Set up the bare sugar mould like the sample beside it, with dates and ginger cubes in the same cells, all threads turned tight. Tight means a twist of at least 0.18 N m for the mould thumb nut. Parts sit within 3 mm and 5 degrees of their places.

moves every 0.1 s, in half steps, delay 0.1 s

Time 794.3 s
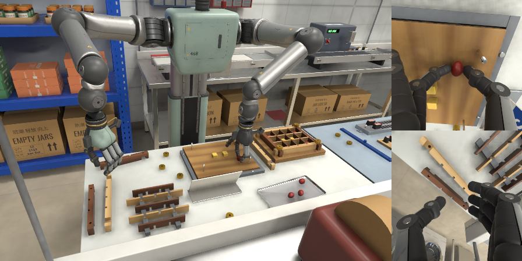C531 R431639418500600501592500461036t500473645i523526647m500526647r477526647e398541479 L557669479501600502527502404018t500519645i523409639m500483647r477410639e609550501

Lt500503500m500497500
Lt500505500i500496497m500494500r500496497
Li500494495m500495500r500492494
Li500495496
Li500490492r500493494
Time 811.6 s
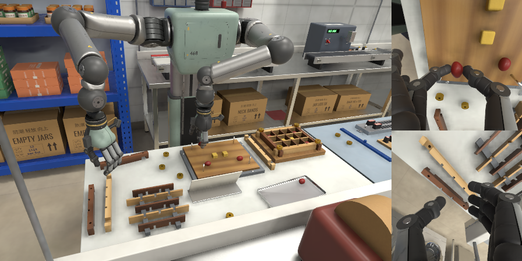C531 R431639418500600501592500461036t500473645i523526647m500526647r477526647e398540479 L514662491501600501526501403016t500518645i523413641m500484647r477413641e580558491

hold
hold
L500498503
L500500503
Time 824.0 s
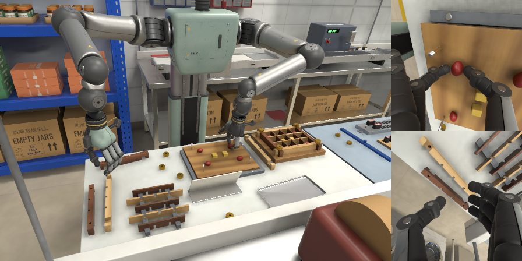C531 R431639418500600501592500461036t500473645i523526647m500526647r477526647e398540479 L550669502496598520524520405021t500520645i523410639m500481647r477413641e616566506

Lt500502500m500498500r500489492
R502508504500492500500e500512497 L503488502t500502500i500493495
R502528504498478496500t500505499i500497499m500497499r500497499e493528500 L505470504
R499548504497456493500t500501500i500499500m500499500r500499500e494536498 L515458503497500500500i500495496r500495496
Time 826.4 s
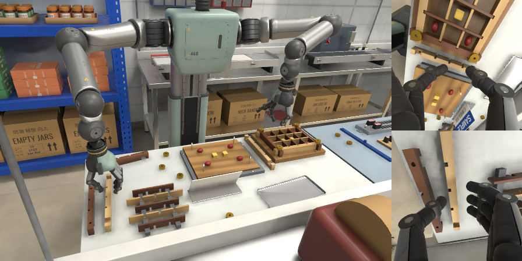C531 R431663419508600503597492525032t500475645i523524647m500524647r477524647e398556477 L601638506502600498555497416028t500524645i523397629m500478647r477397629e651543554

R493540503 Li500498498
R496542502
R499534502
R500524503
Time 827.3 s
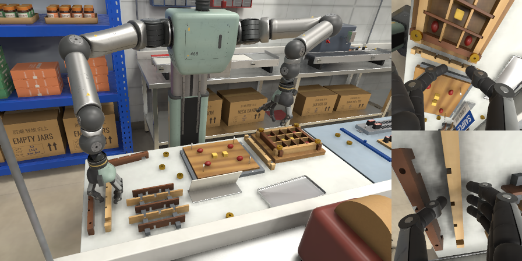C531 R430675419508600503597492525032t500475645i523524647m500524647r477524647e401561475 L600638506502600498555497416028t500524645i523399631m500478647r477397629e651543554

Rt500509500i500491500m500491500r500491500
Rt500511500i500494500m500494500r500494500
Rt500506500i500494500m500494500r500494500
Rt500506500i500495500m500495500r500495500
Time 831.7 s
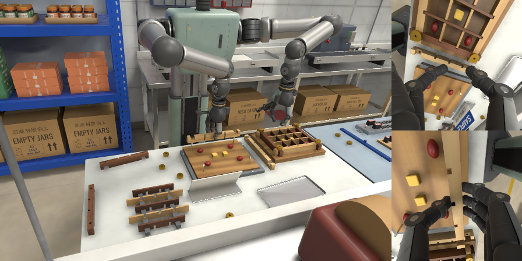C531 R529658506497600508470492595012t500485644i523514646m500514646r477514646e480555459 L601638506502600498555497416028t500524645i523399631m500478647r477397629e650543554

hold
hold
R496500499
R494500498
hold
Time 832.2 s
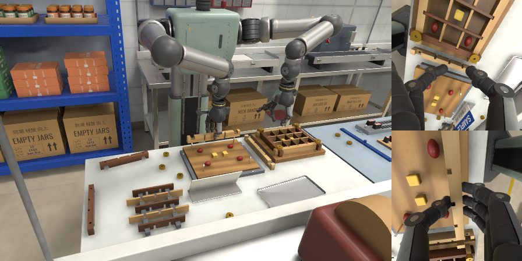C531 R529658505497600508470492595012t500485644i523514646m500514646r477514646e479555459 L601638507502600498555498417028t500524645i523399631m500478647r477397629e651543554

hold
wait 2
R499496502502500501500
R499498502
R499504502
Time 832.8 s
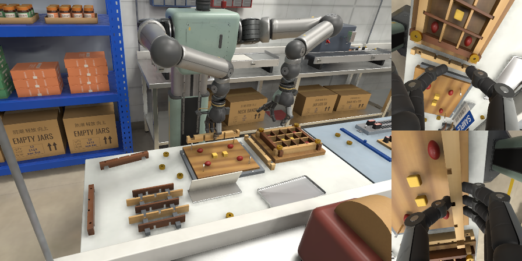C531 R528658505497600508470491595012t500485644i523514646m500514646r477514646e479555459 L601638507502600498555497416028t500524645i523399631m500478647r477397629e650543554

R498508503
R498508503
R497510500
R497510500
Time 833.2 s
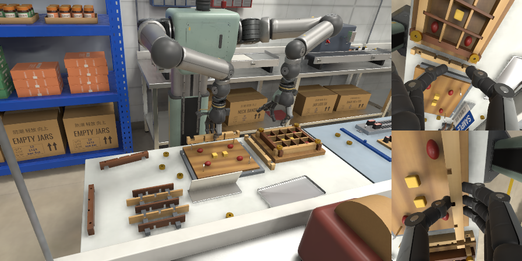C531 R529659505496600509470491595012t500485644i523514646m500514646r477514646e479556459 L601638507502600498555498417028t500524645i523399631m500478647r477397629e650543554

R496510502
R498508503
R499508502
R499508502
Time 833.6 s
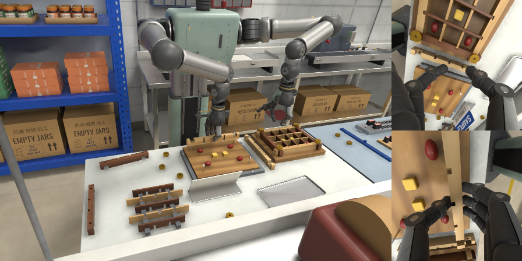C531 R528662506496600509470491595012t500485644i523514646m500514646r477514646e479558459 L601638506502600498555497417028t500524645i523399631m500478647r477397629e650543554

R497510500
R497510500
R497510500
R496508502
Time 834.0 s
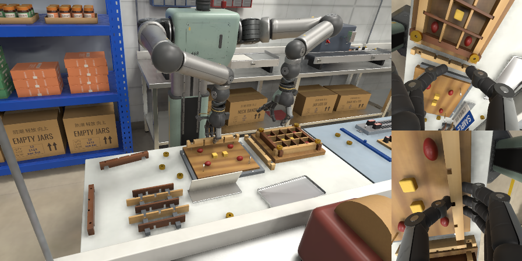C531 R529664505496600509470491595012t500485644i523514646m500514646r477514646e480560459 L601638507502600498555497417028t500524645i523399631m500478647r477397629e650543554

R498508503
R499510502
R497510500
R497508500
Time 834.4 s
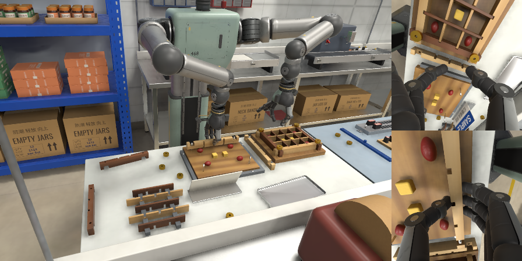C531 R529667506496600509470491595012t500485644i523514646m500514646r477514646e480562459 L601638507502600498555497416028t500524645i523399631m500478647r477397629e650543554

R499508502
R499506502
hold
hold
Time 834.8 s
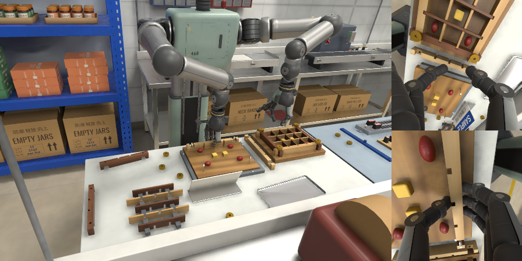C531 R529669505496600509470491595012t500485644i523514646m500514646r477514646e480563459 L601638506502600498555497417028t500524645i523399631m500478647r477397629e650543554

R496500502t500515494i500491497m500491497r500491497
Rt500506498i500497499m500497499r500497499
Rt500499500i500501500m500501500r500501500
hold
Ri500501500m500501500r500501500
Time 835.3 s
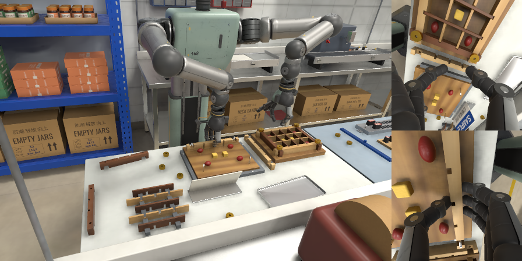C531 R528669506496600509470491595015t500483645i523516647m500516647r477516647e480563459 L601638507502600498555497417028t500524645i523399631m500478647r477397629e650543554

Rt500499500i500501500m500501500r500501500
Rt500498500i500503500m500503500r500503500
Rt500495500i500505500m500505500r500505500
Rt500495500r500504500
hold
R499496502t500498500 L499498502
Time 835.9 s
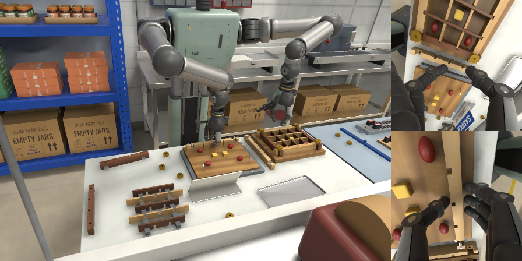C531 R528669506496600509470491595023t500479645i523520647m500520647r477520647e480564459 L601638507502600498555498417028t500524645i523399631m500478647r477397629e650543554

R499482502e497484498 L514498508500498500500
R500464500e495472496 L532498514500494500500
R513458499504502501500e501470498 L552498520500482500500
R527462500510506503500t500499500i500501500m500501500r500502500 L567498524500470500500
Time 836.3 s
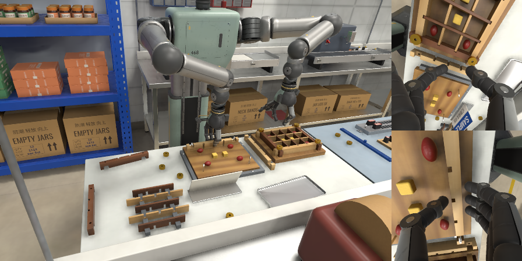C531 R529665505497600509470491595026t500477645i523521647m500521647r477521647e480560459 L604638508502600499557498418028t500524645i523399631m500478647r477397629e652543558

R545464496510532503500t500497500i500503500m500503500r500503500 L582498527501460498500
R560466492512562501500 L594498531501454498500
R567468492513580499500 L593498533500454497500
R570470492511590498500 L586498531500456497500
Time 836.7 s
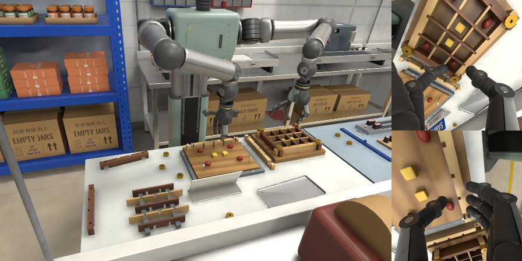C531 R539657504499599517495483598030t500475645i523523647m500523647r477523647e480558459 L623638513502600499578498437028t500524645i523399631m500478647r477397629e655549576

R570472492511596495500 L573498526501466498500e496506549
R570472492509598494500 L559498521500476500500e494498532
R572472493509598491500 L544496515e495498521
R570474496507592490500 L528498513e496498512
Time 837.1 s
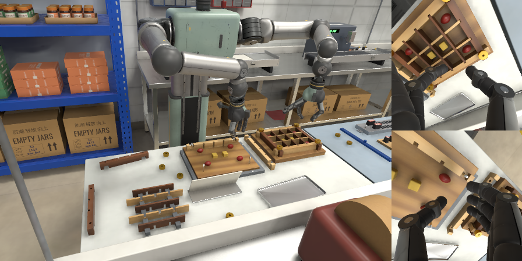C531 R555651502515597520559475576032t500475645i523524647m500524647r477524647e479563459 L640637519502600500592498460028t500524645i523399631m500478647r477397629e654552588

R565474495505576489500 L514498508
R557478497504554488500
R546482499503530492500
R531486498e524490508
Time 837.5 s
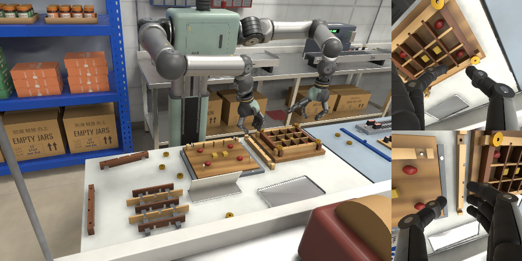C531 R570646501531594512589467532032t500474645i523524647m500524647r477524647e483567460 L644637520502600500592498461028t500524645i523399631m500478647r477397629e654553591

R516492499 L497498500
R502498501498500499500 L497498500500498500500
R498498503
hold
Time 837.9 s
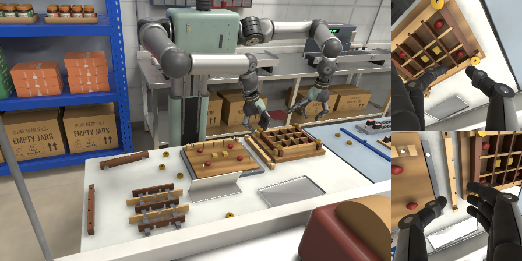C531 R575644500532594511590466528032t500474645i523524647m500524647r477524647e486565461 L644638520502600500592498461028t500524645i523399631m500478647r477397629e654552591

R497498500
hold
L496498502
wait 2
L496496502
B500507500
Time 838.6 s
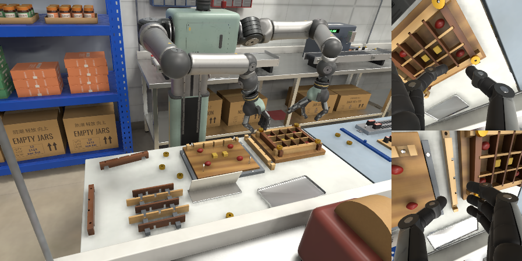C531 R575644500533594510590466528032t500474645i523524647m500524647r477524647e486565461 L644638520502600500592498462028t500524645i523399631m500478647r477397629e654552590

B501517501
B501523501
B501518501
hold
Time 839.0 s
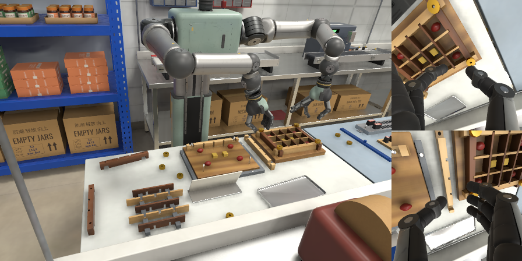C531 R580644501533594510590465528032t500474645i523524647m500524647r477524647e492565463 L649637522503600500592497462028t500524645i523399631m500478647r477397629e659552592

hold
hold
hold
hold
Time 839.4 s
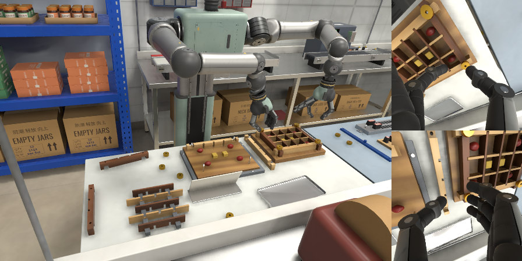C531 R582644502533594510590466528032t500474645i523524647m500524647r477524647e493565463 L651637522503600500592498462028t500524645i523399631m500478647r477397629e662552593

L508504506500500500500
hold
hold
hold
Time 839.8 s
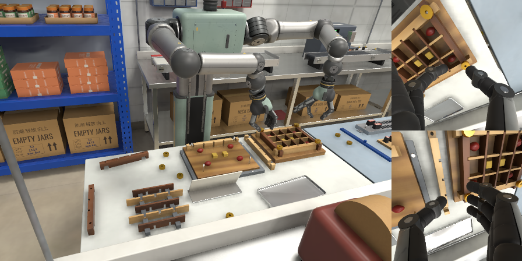C531 R583644502532594510590466528032t500474645i523524647m500524647r477524647e494565463 L652638523503600500592498462028t500524645i523399631m500478647r477397629e661552593

L494496498
R497504500 L497498500
R499520502
R498536503
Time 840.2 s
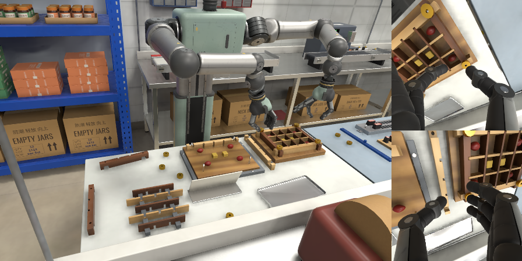C531 R582645502533594510590466528032t500474645i523524647m500524647r477524647e494566463 L651637522503600500592497462028t500524645i523399631m500478647r477397629e661552593

R496550502 L498498503
R494556501
R494554501
R497544500
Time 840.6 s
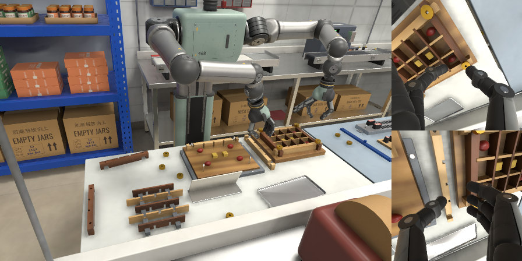C531 R582655502532594511590466528032t500474645i523524647m500524647r477524647e493572464 L652637523503600500592497462028t500524645i523399631m500478647r477397629e661552593

R497534500
R499522502
hold
hold
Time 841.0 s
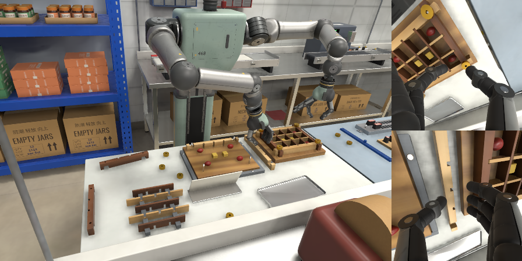C531 R582663502533594511590466528032t500474645i523524647m500524647r477524647e493577465 L652637523503600500592497462028t500524645i523399631m500478647r477397629e661552593

hold
R496514502
R495530504
R495538504501500498500e501518506
